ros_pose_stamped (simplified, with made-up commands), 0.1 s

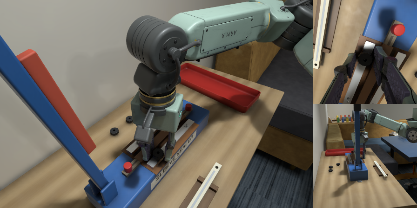R 609 226 93, 0 0 -100, 87 50 0, 33. Base. Camera 394 417 461, 58 -51 -63, -67 -74 -2
pose: {position: {x: 0.6091, y: 0.2261, z: 0.0931}, orientation: {x: -0.502, y: -0.865, z: -0.001, w: 0.001}}
gripper: {position: 0.0330}
base: {forward: 0.0000, left: 0.0000, turn_left: 0.000}

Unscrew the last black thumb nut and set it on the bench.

pose: {position: {x: 0.6099, y: 0.2258, z: 0.0930}, orientation: {x: -0.697, y: -0.717, z: 0.000, w: 0.000}}
